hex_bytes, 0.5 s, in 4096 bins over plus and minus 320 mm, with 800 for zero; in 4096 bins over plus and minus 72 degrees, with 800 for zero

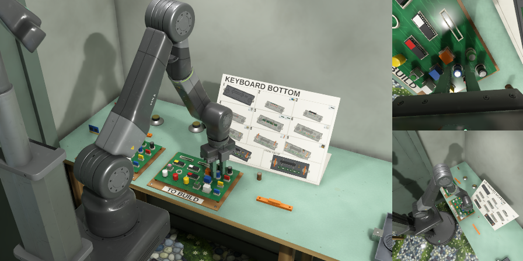R 51 1000 1191, 0 100 0, 85 0 52, 24. Base. Camera 1039, -1 57 82, 100 2 0

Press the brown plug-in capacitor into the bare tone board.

77C8DD6E5800800800BB7800800800
